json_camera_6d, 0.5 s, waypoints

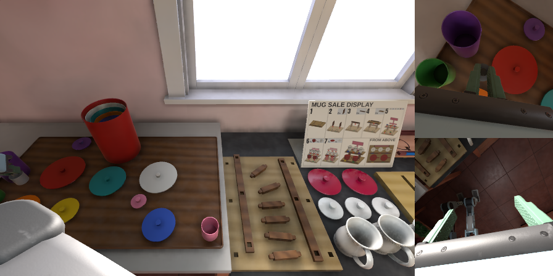R 356 191 146, 0 72 69, 92 28 -29, 110. L -592 99 568, -17 25 95, 95 -21 22, 14. Base. Head 24 43. Camera 556, 0 -73 -69
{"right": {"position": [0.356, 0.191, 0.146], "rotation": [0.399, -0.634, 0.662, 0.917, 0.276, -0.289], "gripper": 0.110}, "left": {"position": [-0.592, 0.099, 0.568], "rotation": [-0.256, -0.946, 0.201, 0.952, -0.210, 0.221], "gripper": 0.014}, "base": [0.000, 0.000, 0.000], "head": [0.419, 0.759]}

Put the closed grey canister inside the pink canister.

{"right": {"position": [0.356, 0.191, 0.146], "rotation": [0.399, -0.634, 0.663, 0.917, 0.276, -0.289], "gripper": 0.110}, "left": {"position": [-0.449, 0.089, 0.557], "rotation": [0.207, -0.956, 0.209, 0.969, 0.170, -0.182], "gripper": 0.010}, "base": [0.000, 0.000, 0.000], "head": [0.419, 0.760]}
